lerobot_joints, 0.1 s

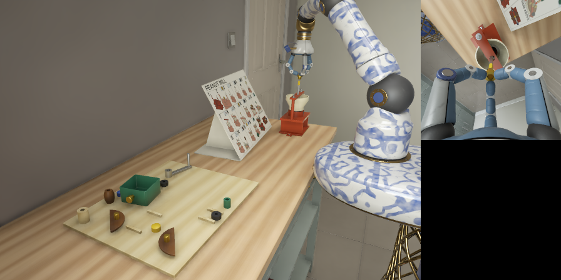R joints 30 38 -37 70 23 80 -5, 406 -414 254, 2 2 -100, 50 -87 0, 16, tips 0 -17 133, 13 7 133, -14 8 133. Torso joints 582. Base. Camera 79 968 475, 46 -81 -35, -87 -49 -2
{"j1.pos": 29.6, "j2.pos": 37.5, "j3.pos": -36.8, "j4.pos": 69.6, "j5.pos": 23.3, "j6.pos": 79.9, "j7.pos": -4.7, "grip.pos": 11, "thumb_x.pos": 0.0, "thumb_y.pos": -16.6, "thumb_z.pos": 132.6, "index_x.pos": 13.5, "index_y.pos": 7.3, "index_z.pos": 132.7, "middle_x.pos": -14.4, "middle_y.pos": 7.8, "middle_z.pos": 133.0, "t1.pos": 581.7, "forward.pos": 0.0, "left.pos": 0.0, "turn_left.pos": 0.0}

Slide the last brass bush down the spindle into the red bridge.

{"j1.pos": 28.4, "j2.pos": 37.3, "j3.pos": -37.2, "j4.pos": 70.5, "j5.pos": 22.5, "j6.pos": 79.0, "j7.pos": -4.1, "grip.pos": 1, "thumb_x.pos": 0.0, "thumb_y.pos": -6.6, "thumb_z.pos": 126.4, "index_x.pos": 0.6, "index_y.pos": 0.3, "index_z.pos": 123.6, "middle_x.pos": -1.2, "middle_y.pos": -2.0, "middle_z.pos": 122.0, "t1.pos": 581.7, "forward.pos": 0.0, "left.pos": 0.1, "turn_left.pos": 0.0}
